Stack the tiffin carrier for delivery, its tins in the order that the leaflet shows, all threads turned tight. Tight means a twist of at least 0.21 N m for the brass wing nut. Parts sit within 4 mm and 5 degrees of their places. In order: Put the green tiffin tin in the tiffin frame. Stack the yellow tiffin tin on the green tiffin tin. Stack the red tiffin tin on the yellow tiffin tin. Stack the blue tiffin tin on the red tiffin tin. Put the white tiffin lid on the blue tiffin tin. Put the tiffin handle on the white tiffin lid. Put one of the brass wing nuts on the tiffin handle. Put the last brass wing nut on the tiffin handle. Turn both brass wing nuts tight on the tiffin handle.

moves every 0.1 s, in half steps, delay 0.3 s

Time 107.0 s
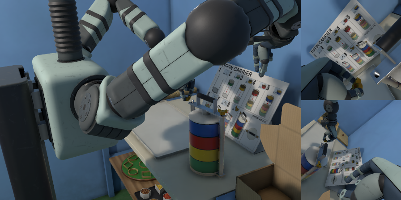C521 R568561441500599516498484599008t513525604i513554605m505537562r492534555e520520358 L530603515499600501424500435004t513473604i513451605m505462553r492464546e469513526

L502490484500492500500
hold
hold
hold
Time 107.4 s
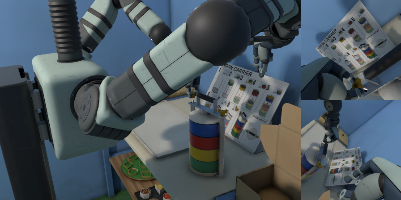C521 R568561441500599516498484599008t513525604i513554605m505537562r492534555e521520358 L533598507499600502432501427004t513473604i513451605m505462553r492464546e473510517

hold
hold
L496500501
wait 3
L496502501
L496506501504500499500
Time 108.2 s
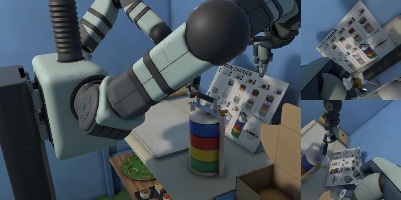C521 R568561441500599516498484599008t513525604i513554605m505537562r492534555e521520358 L533599508499600502432501427004t513473604i513451605m505462553r492464546e473510517

L496508501
L496510501502500500500
L496510501e509512507
L496510501
L498508502
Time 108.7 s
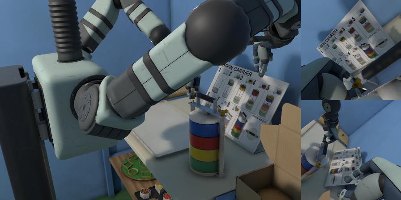C521 R568561441500599516498484599008t513525604i513554605m505537562r492534555e521520358 L533600508500600504432502427004t513473604i513451605m505462553r492464546e474511516

L496510501
L496508499
hold
L496500501
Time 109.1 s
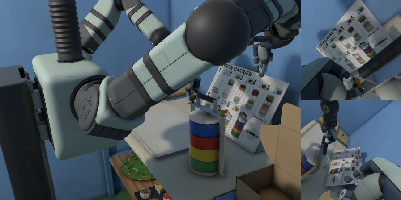C521 R568561441500599516498484599008t513525604i513554605m505537562r492534555e521520358 L533602508499600504432502427004t513473604i513451605m505462553r492464546e476513516

hold
hold
R492512513500508502500 L496502501t501495498i501506498
R486526528499516506500 Lt500499500i500500501
R480540541501524510500 Lt500501500i500499500
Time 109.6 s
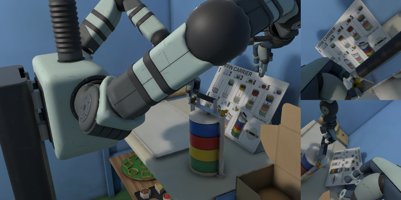C521 R568561441500599516498484599008t513525604i513554605m505537562r492534555e520520358 L533603508499600504432502427004t513472604i513450605m505462553r492464546e476513516

R477548549501530510500 L496496501
R474552551501532510500 L496478501496500497500t500501500i500500499
R472554552500532512500 L496460501493502495500t500502500i500499499
R472554554500534512500 L493464503483504489500t500504500i500497500
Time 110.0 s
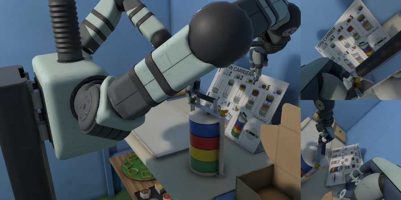C521 R565568448497599516513484598008t513525604i513554605m505537562r492534555e523522359 L533603508499600504432502427006t513473604i513448606m505462553r492464546e476513516

R472554554499534510500 L493482505476506486500t500503500i500496500m500502503r500501503
R474554555500532512500 L493492507472506484500m500501503r500501504
R476554555500532512500 L495494507476506486500m500501507r500500506
R478554549501532510500 L497496504485504492500i499499500r500501505
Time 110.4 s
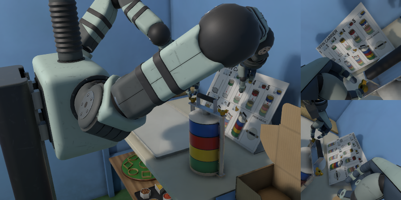C521 R560580459493598517538487592008t513525604i513554605m505537562r492534555e527521366 L532597508504600495430500428009t513476604i513446605m505462553r492464546e468511525

R477550545501530510500 Lt500501501m500500502r500501504
R481538536501524508500 Lm500500502r500501503
R484528524501518506500 Lm500500502
R490516513499510504500 Lm500500502
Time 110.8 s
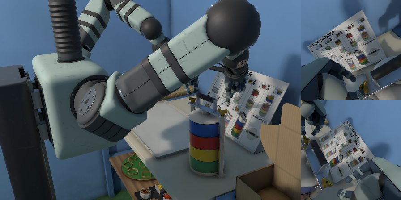C521 R555592470489598519559492580008t513525604i513554605m505537562r492534555e531521378 L532596508512597480427495431011t513477604i513444605m505464559r492465553e462513533

Lm500500502r500500501
hold
hold
hold
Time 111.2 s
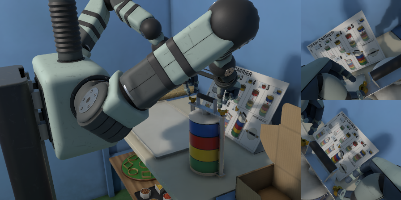C521 R553597475487597520568494573008t513525604i513554605m505537562r492534555e532521384 L532596508512597480427495431012t513478605i513444605m505464561r492466555e462513533

hold
R500504500 L498504500t500498500
R500510498e510514501 L500510500t500491498i501507498r500500499
R500522498 L500522498t500498500i500501500r500501500
R498528498500506500500 L498530498502508498500t500495499i500504499r500500499
R498522500497532506500 L498522498507542491500t501489496i501510497m500500498r500500498
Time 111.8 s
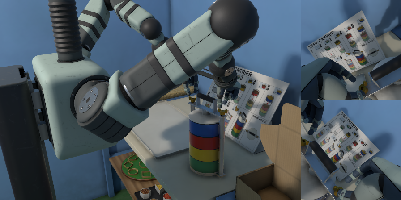C521 R553598475487597520568494573008t513525604i513554605m505537562r492534555e533522384 L532597508512597481427495431011t513477605i513444605m506464562r492466556e463513533

R496510501492558511500 L498510502511578483500t500502500i500499500m500500501r500500501e445532573
R493500505490568515500 L493502505511594479500t500504501i500497501r500500501e427524568
R493498503490570515500 L493500505511596479500t499505501e435530557
R498500500490572515500 L500498500511600477500t499502501i500498501
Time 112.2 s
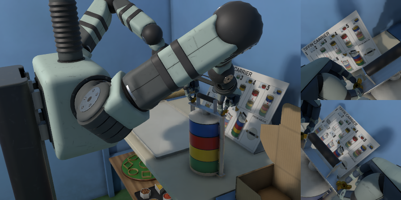C521 R554603474487597521579498561008t513525604i513554605m505537562r492534555e533520391 L533602507511598482414500448003t513472603i513449604m506464561r492466554e459518541

R501500496490574515500 L502498498513600478500i499500500
R501498496492574515500 L502498498513602478500
R498498498492574515500 L500498498513602478500
R498500498489574517500 L500498498513602478500t498499499i500501500
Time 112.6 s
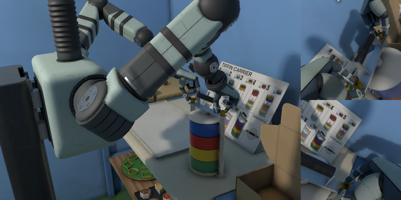C521 R553603475487597520599510513008t513525604i513554606m505537562r492534555e528515408 L532602508512597481403515518010t514477605i513444605m506464563r492466555e448526552

R499500496489574517500e473514575 L501498496513602480500i500502500
R499498496490574515500e461508573 L499496496513602480500t497499499
R499492496492564513500e458504566 L499490496511592481500
R498484498500502500500e472480512 L497484495503522496500i500502500
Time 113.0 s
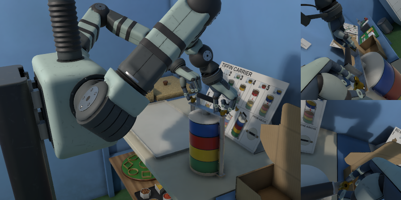C521 R553603475487597520589520459009t512524604i513555606m505537562r492534555e523517424 L533602508513597481444523580010t514477605i512444605m506464563r492466555e454530552

R499480496510430485500e492456446 L497480495492436515500t498498500i500503500
R495478493515392478500e508454408 L493476493487392522500i500501500
R493480495516384476500e522472396 L495480493484384524500t500499500
R499488496516384474500 L501488496484386524500t501500500
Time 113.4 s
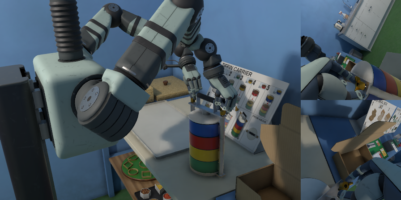C521 R554601476487597520579522443009t512523604i513554606m505537562r492534555e516512425 L533601508512597480476522594010t512477604i513446606m506464563r492466555e456529550

R504494499516388476500 L504494501486388524500t502500500i500499500
R504498499515394478500 L504496501487394522500
R502498498515400480500 L500496498487398520500
R499498496513410482500 L497498495489408519500
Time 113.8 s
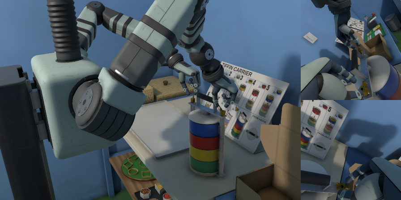C521 R552598475487597519597508524008t513524604i513554606m505537562r492534555e522509402 L532597508512597480411519541008t511475604i513446606m506464563r492466555e446524551

R499498496513424484500 L496498497492426515500
R498498498510436485500 L498498500492436511500
R500500502508442487500 L500498500492440511500
R498500502508442489500 L498500500492442513500
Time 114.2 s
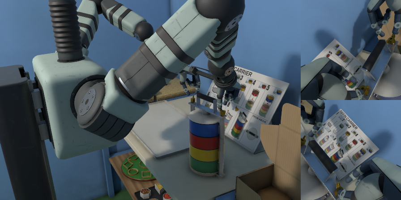C521 R553598475487597520558491581008t513524604i513554606m505537562r492534555e530517385 L532597508512597481405505471008t513475604i513446606m506464563r492466555e453512538

R498500500508442489500 L498500500492442513500
R498500500508442487500 L498498500492442513500
R498500500508442487500 L496498497492442511500e540500451
R498498500508432485500 L496500499492430515500
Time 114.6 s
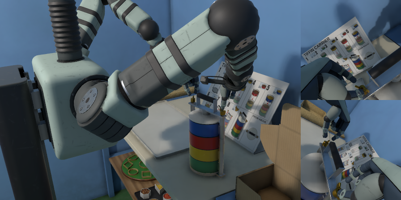C521 R553598475487597520517482597008t513524604i513554606m505537562r492534555e534523383 L532597508512597481426495432008t513475604i513446606m506464563r492466555e462506524

R498498502511408479500 L498500502489408521500
R498502502514392476500 L500500500487390522500
R498506502516386476500 L498504498484384524500
R496512499511404481500 L496512497487406520500e555540454
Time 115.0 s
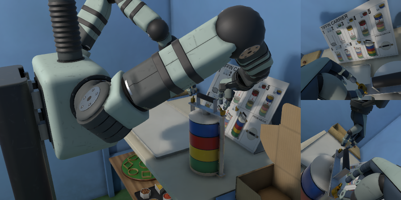C521 R553597475487597520466477591008t513524604i513554606m505537562r492534555e537527390 L532597508511597481469485406008t513475604i513446606m506464563r492466555e471507512

R496524499505450491500 L496524499493452509500e534530477
R492524499 L494524501498486502500
R492512499500500500500 L492512499
hold
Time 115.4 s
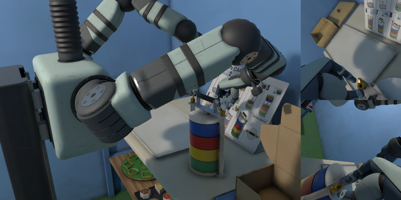C521 R554600476487597520411480542008t513524604i513554606m505537562r492534555e541535404 L533599507512597480542477412008t513475604i513446606m506464563r492466555e482514503

L498500500
hold
hold
hold
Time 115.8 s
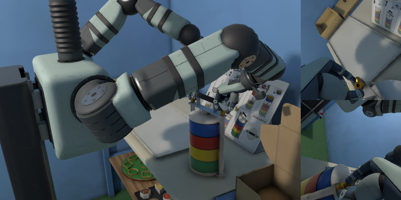C521 R553602475487597520411479540008t513524604i513554606m505537562r492534555e541536405 L532601507512597480545477414008t513475604i513446606m506464563r492466555e483515504

R496498501
hold
hold
hold
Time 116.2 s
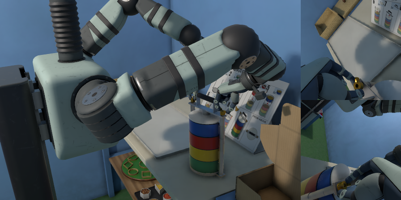C521 R553603475487597520411479540008t513524604i513554606m505537562r492534555e541536405 L532601507512597480544477414008t513475604i513446606m506464563r492466555e483515504

R496500499493548509500 L498502502507548491500
R496502499487592518500 L496504501513594482500
R495498495489590519500e494478428 L492500497513592480500
R496498497492570515500 L492498497509570483500t499500500
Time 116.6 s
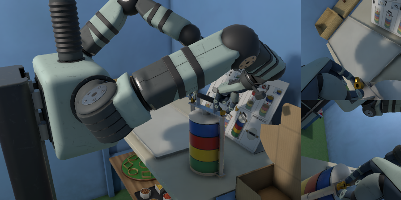C521 R553603476487597520418478553009t513524604i513554606m505537562r492534555e541534402 L533602508511597480531478408008t513475604i513446606m506464563r492466555e481513504

R500500502492560513500 L498500502508560487500
R500500502492558513500 L499500504508558489500t497501500
R498498500492558511500 L497500504506558489500
R496498499492558511500 L498500502506558487500t497500500i500501499
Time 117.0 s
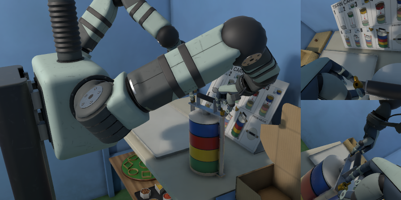C521 R553603475487597520463476590009t512524604i513555606m505537562r492534555e539529390 L532602508512598481472485405008t514476604i513445606m506464563r492466555e472507510

R496498501492558511500 L496498501508558487500
R498500502492558513500e491486491 L498498502508558487500
R498498500492558513500t502501500i500499499 L498498502508558487500
R498498500492558511500 L498500502508558489500t498499500e465528574
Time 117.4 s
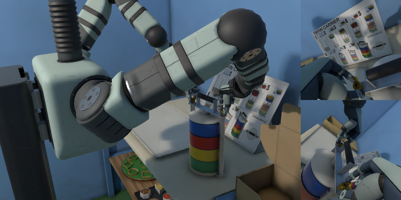C521 R553603475487597520507481598009t512524604i513555606m505537562r492534555e536525384 L532602508512598481433494426009t513476605i513446605m506464563r492466556e466506519

R496498499492558511500i499499499 L498500502508558489500
R496498501492560513500 L498500502508562487500
R496500501489574517500t501502500 L498500502509576483500t498498499e462524553
R496500499487590520500t501508498i501495499m500500499r500500499 L498500502511592481500e470520538
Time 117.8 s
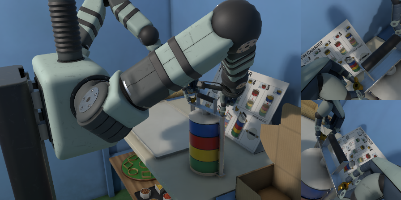C521 R553603475487597520549489586009t512524604i513554605m505537562r492534555e533521385 L532602508511598481408503460009t512477605i513446605m506464563r492466555e458511533

R496498499485602522500t502513496i502489497m500500497r500500497 L498496502513604478500
R498498502485608522500t502514496i502488497 L498498500514610476500i500500501
R498498502485614522500t501510497i501490497m500500497 L500498500514614476500
R498498500484616524500t502508498i501493498m500500497r500500498 L500498498516616476500
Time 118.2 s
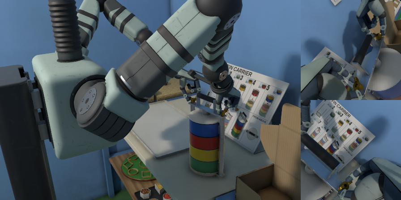C521 R553603475486597520591505541004t512528604i513553605m505537561r492534554e526512401 L532602507511598481404516524009t512476604i513446605m506464563r492466555e451517544

R498498498484618524500t503506499i501495499r500500498e479532602 L500496498516618476500t499499500i500502500
R498494498484618524500t503504499i500497499m500500497r500500498 L499494496516618476500
R496488499494558513500t503502500i499499500r500501498 L499488496508560489500
R496482499505464495500t502502500 L499482496495466509500i501503499
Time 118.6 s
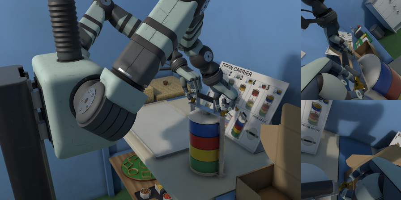C521 R553603475488597520588519458004t511528604i514551605m505537558r492534552e518513424 L533602508513597480459523588009t512476604i512444606m506464563r492466555e459524546

R495476495513402482500m500500501r500501500 L495476493489402521500
R491478495516384476500t502499500i500499500m500500502r500500502 L491478493486384524500t500498500i500500499
R495486495518386476500t501495501i500503501m500501504r500499505 L495486495486386524500t501500500
R502494498515388478500m500500504 L502494500486388524500i499498500
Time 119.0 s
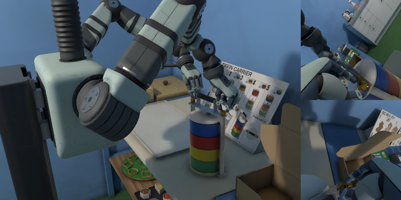C521 R554600476488597519592519465002t512529604i513551605m505537556r492535550e517510421 L533599508512597480452523585007t511475604i513447605m506464563r492466556e456522546

R506498501515390480500m500501503r500499504 L506498501487392522500
R504500499515396480500m500500502 L504498499487396520500e512466461
R501498496513404480500m500500502r500500501 L500496498489404519500e527470453
R498498498513420482500 L496496497490420515500
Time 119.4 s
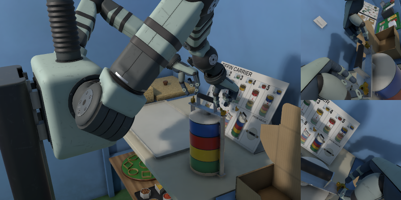C521 R553598476487597519589503546008t513525605i513554606m505537560r492534555e524510398 L532598508511598481403515518008t512475604i513446605m506464563r492466555e449513541

R498498500510434485500 L496498497492434513500
R498500500508440489500 L498498500492440513500
R500500500508442489500 L498498500492440511500
R500500500508442489500e521532495 L498500500492442511500
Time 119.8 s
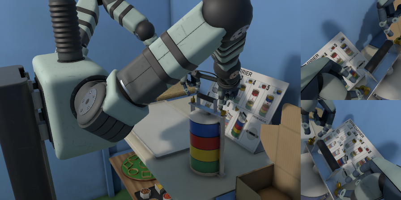C521 R553598475488597520546488588008t513524605i513554606m505537562r492534556e531519384 L532597508512598481409503458008t512475604i513446605m506464563r492466555e455506529

R498498500508442487500 L498500498492442513500
R498498500508442487500 L498498500492440513500
R498498500508442487500 L496498499492440511500
R496500501508442489500 L496500499492442511500
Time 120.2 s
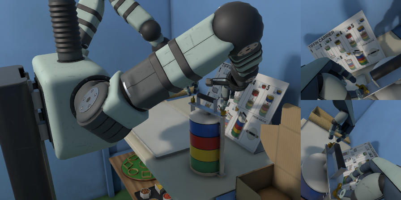C521 R553598475487597520503481598009t513524605i513554606m505537562r492534556e535524383 L532597508511597481436493424008t512475604i513446605m506464563r492466556e462503515

R496500501508442489500 L498500500492444513500
R498500502506442487500 L498500500492442513500
R498500502508438487500 L498500500492436513500
R496502501511416483500 L498502502489416517500
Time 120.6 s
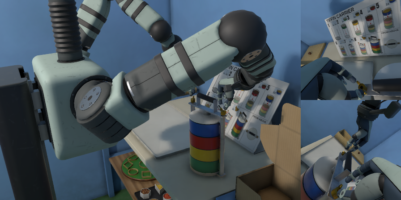C521 R553598475487597520460476588009t513524605i513554606m505537562r492534556e538528388 L532597508512597480475484404008t512475604i513446605m506464563r492466556e469504507

R496508501511406479500 L498508500489406521500
R498520502508438487500 L498522500492440513500
R496528499 L496528499497480504500
R492518499 L492516501
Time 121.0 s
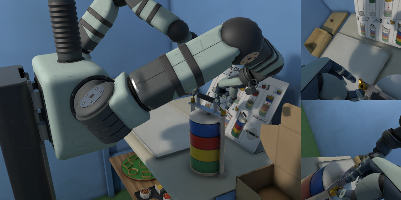C521 R553599476488597520415479548009t513524605i513554606m505537562r492534556e540533402 L532597507512597481536478409008t512475604i513446605m506464563r492466555e479511500

R492502499
L496498499
Rt500501499
R500500500498510502500 L500502500500512498500
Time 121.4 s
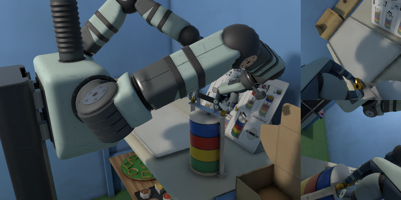C521 R553602476487597520411480540009t513523605i513554606m505537562r492534556e541536405 L532601507512597481544477413008t512475604i513446605m506464563r492466555e482513501

R500502500492552511500 L498502500505554491500
R498502498487596520500 L496502499511594481500
R495498495484614524500e491474412 L492500497514612476500
R496498497484616524500 L494498499514616474500e447472557
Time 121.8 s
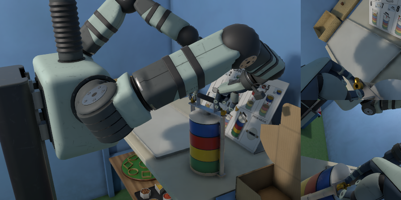C521 R554603476487597519419478554008t513524604i513554606m505537562r492534556e541534401 L533602508511597480528478407008t512475604i513446605m506464563r492466555e480511502

R498498502484616524500i499499499 L498500502514618476500i500501500
R497500504484614524500t502500501 L497500504514614476500
R498500502485606520500 L497498504512604475500
R498498500487596518500 L498498502511596477500i500502500e446528601
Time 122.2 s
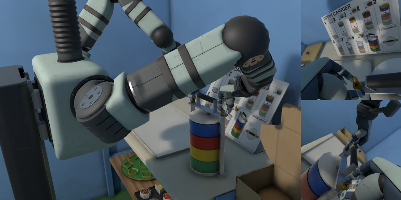C521 R553603475486597519493479598009t511524604i513555606m505537562r492534556e537528385 L532602507510598481444490418009t513475604i512444605m506464563r492466555e468505513

R498498500487592518500t503501500 L500500502513594480500t498500500e453532584
R498498500487594518500 L500500502513594480500
R498500500487596520500 L500498500511596479500
R498500500487600520500 L498498500511602477500i501502499
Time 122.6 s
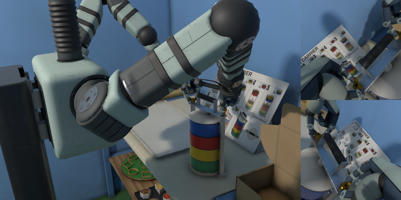C521 R553603475486597519563494577009t512524605i513554605m505537562r492534556e532519388 L532603507511598481403507478009t513476605i512445606m506464563r492466555e456509533

R498498500487608522500e461482613 L498500500514610476500
R498498498484614524500 L500500500516614476500
R499498496484618524500 L500498498516616476500
R499496496484618524500 L499496496516618476500i500502500
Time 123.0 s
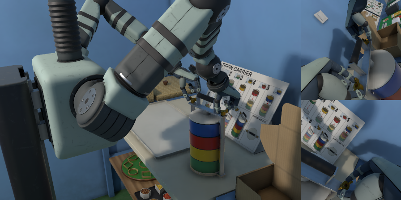C521 R553603475487597519598511514009t513524605i513554605m505537562r492534556e524511409 L532603507512597480416521551009t513476605i513445605m506464563r492466555e452519546

R498492498487602520500t501502499 L499492496513602478500
R496486497497522504500e480498523 L499486496503522496500
R497480495508434487500t501502499e491458450 L497480495492434515500
R495478493515390478500e508454408 L493476493487392522500i499500500
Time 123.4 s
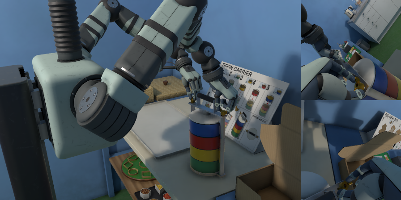C521 R554602476487597520573522436009t513524605i513554605m505537562r492534556e518516430 L533602508512597480485522596009t513476605i513445605m506464563r492466555e464525543

R493482493518382476500t499500500e522472394 L493480493486384524500i500499500
R499490496518384476500e535492388 L500490498486384526500t501500500
R504494499515386478500e545514385 L504496501486386524500i500499500
R506498501515390478500 L504498501487390522500e503454454
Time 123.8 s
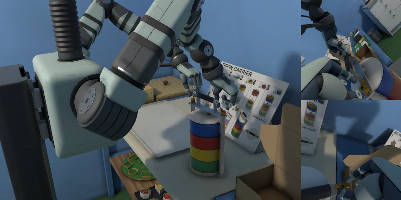C521 R553598475487597519599514495007t514525604i513554605m505537562r492534556e518508414 L532598507512597480428522565008t511476605i513447605m506464563r492466555e452519545

R502498498517394478500 L500498498487394522500e521470457
R499498496515408480500 L498496498489408519500e535478455
R500498498513426484500 L496496497492426515500
R500498500510438487500 L498498500492438513500
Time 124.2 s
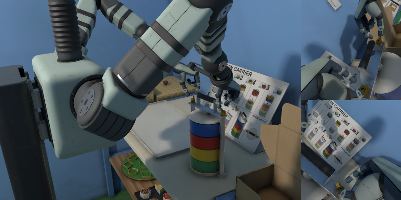C521 R553598475486597519572497570008t513525604i513554605m505537562r492534556e527513391 L532598508511597480401509489008t512476605i513446605m506464563r492466555e451510538

R498500502508442487500 L498500500492442513500
R498500500508442487500 L498500500492440513500
R498500500508442489500 L498500498494440511500
R498498500508442489500 L498498498494442511500
